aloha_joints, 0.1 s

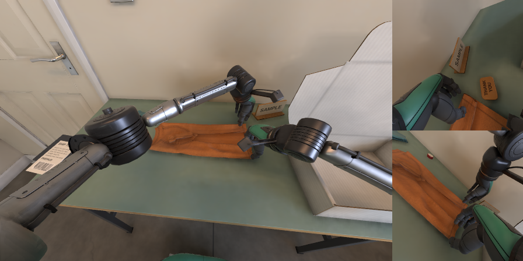R joints 54 55 -53 132 34 -79 55, 482 -132 43, 8 0 -100, 98 18 8, 32, tips 15 23 125, 21 70 125, 4 71 126, -13 71 122, -27 73 109. L joints 87 -2 -73 56 54 -67 27, 632 -124 42, -8 5 -100, -86 49 9, 33, tips 15 -23 124, 21 -70 126, 4 -71 125, -13 -71 122, -28 -73 109. Torso joints 179. Base. Head 7 33. Camera 178 10 425, 70 10 -71, 11 -99 -2
[1.523, -0.031, -1.276, 0.980, 0.946, -1.170, 0.473, 0.34, 0.015, -0.023, 0.124, 0.021, -0.070, 0.126, 0.004, -0.071, 0.125, -0.013, -0.071, 0.122, -0.028, -0.073, 0.109, 0.951, 0.964, -0.924, 2.304, 0.588, -1.379, 0.954, 0.33, 0.015, 0.023, 0.125, 0.021, 0.070, 0.125, 0.004, 0.071, 0.126, -0.013, 0.071, 0.122, -0.027, 0.073, 0.109, 0.179, 0.000, 0.000, 0.000, 0.114, 0.580]

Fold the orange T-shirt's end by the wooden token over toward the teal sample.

[1.522, -0.033, -1.280, 0.981, 0.946, -1.165, 0.479, 0.34, 0.015, -0.023, 0.124, 0.021, -0.070, 0.125, 0.004, -0.071, 0.125, -0.013, -0.072, 0.122, -0.028, -0.074, 0.109, 0.950, 0.964, -0.925, 2.304, 0.588, -1.378, 0.954, 0.33, 0.015, 0.023, 0.124, 0.021, 0.070, 0.125, 0.004, 0.070, 0.126, -0.013, 0.071, 0.122, -0.027, 0.073, 0.109, 0.179, 0.000, 0.000, 0.000, 0.114, 0.580]
